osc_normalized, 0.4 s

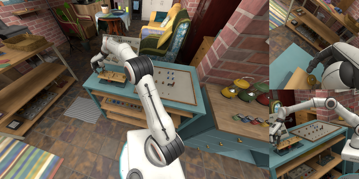R 698 396 93, -1 -1 -100, 32 95 -1, 8, tips 2 48 177, 40 90 178, 10 63 99, -14 59 88, -31 57 80. Base. Head -6 51. Camera 18 150 645, 62 -6 -78, -10 -100 0

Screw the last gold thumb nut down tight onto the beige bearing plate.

[0.000, 0.000, 0.000, 0.000, 0.000, 0.000, 0.99, 0.071, 0.042, 0.001, -0.043, -0.051, -0.007, 0.000, 0.000, 0.000, 0.000, 0.000, 0.000, 0.000, 0.000, 0.000, 0.000, 0.000, 0.000, 0.000, 0.000]
